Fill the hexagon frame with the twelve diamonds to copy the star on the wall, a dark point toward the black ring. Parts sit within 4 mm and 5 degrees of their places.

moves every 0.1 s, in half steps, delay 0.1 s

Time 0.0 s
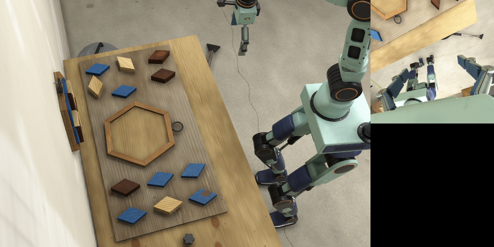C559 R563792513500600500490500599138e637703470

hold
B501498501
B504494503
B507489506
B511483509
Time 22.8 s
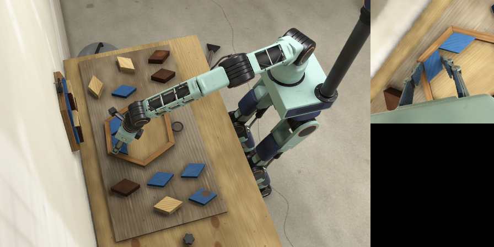C559 R452863442467594511533500594063e553759449

R531458474499496493500
R556468454496492487500
R570480440494488483500
R579492435494488480500
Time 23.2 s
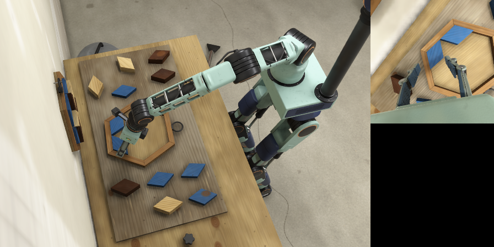C559 R463856433474596507528501596079e557751449

R579498435497488480500
R582500435497488480500
R582502435496488479500
R579504435496488479500
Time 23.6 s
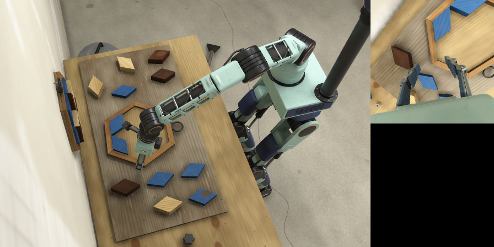C559 R480856418488599502519500598079e562748447

R569506442497490483500
R558508453497492486500
R538512470499494490500
R517512486499496493500
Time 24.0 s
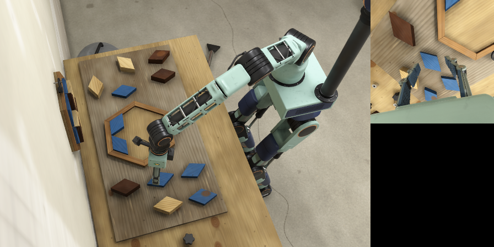C559 R492857408498600500512500599079e564749445

R507508493
hold
hold
hold
hold
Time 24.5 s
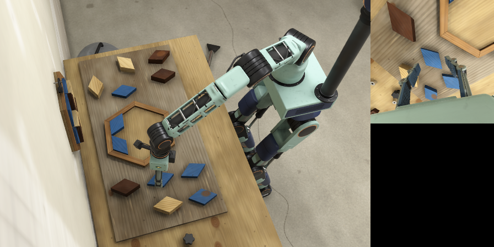C559 R493858407500600500512500599079e563750445

R500516500500502500500
R500530500
R500538500
R500534500500500500488
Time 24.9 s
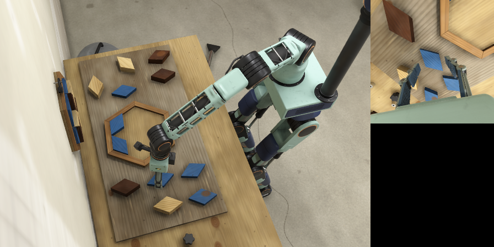C559 R493864407500600500512500599079e562753444

R500524500
R499512499
R500506500
hold
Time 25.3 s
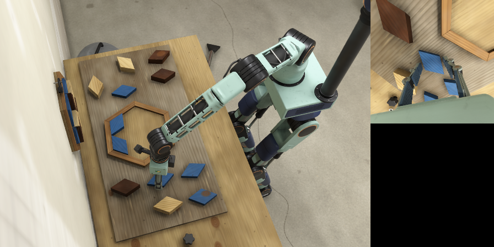C559 R493867407500600500512500599067e561755443

hold
R500498500500500500480
hold
R500500500
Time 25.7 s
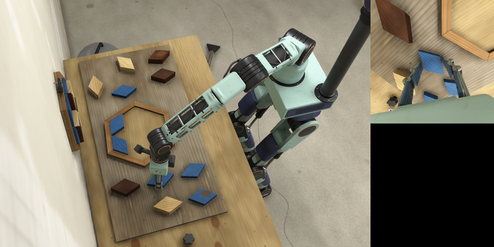C559 R493867407500600500512500599056e561754443

hold
hold
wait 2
R500500500500500500490
hold
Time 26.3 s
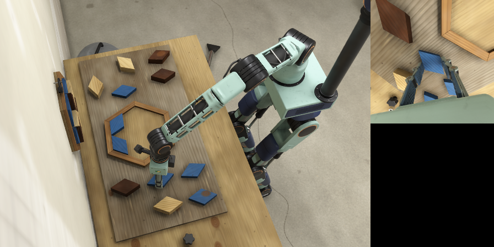C559 R493867407500600500512500599054e561755443

hold
hold
hold
R500486500
R497468503500502500500
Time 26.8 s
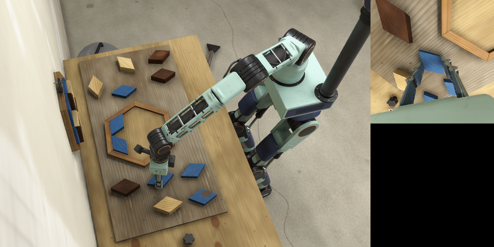C559 R493867407500600500512500599054e561754444

R490450516500504500500e507478507
R479444533500508500500
R465456552501512499500
R452472568501516499500
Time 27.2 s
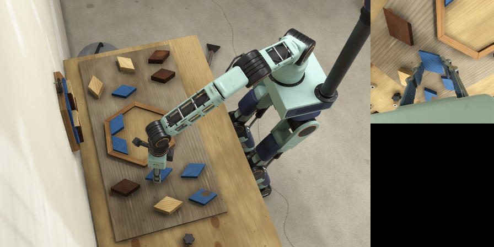C559 R490857412500600500517501599054e561749447

R448490578500518500500
R451500575501516501500
R456510567501514501500
R465516552501512501500
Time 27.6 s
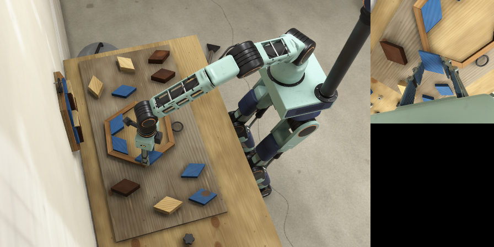C559 R480855428500600500529500596054e555749453

R478518534501508501500
R489516514
R496508504
hold
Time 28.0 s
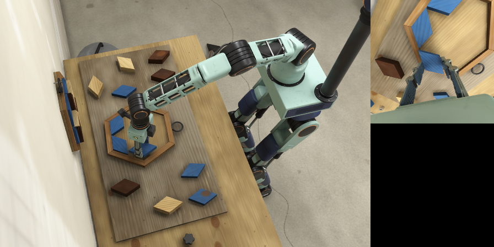C559 R475858434500600501534499594054e553751455

hold
R501500499
hold
hold
